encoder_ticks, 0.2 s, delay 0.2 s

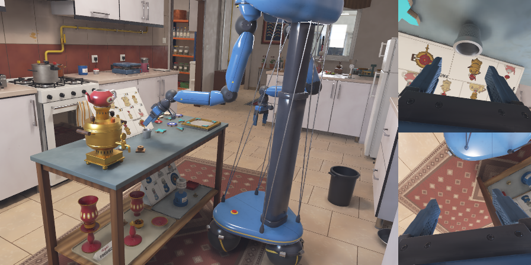R joints -12 -35 118 -1 -81 12, 209 -188 801, 5 0 -100, 0 100 0, 94. L joints 44 3 87 11 -52 -17, 459 549 852, 56 32 -76, -52 86 -1, 78. Torso joints 747. Base. Camera -1014 1444 1330, 72 -63 -30, -65 -76 5
1909,1651,3393,2041,1125,2188,94,2550,2084,3039,2170,1456,1859,78,747,0,0,2048

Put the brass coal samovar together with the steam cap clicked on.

1909,1651,3393,2041,1125,2188,94,2545,2118,2917,2169,1546,1843,78,747,0,0,2048
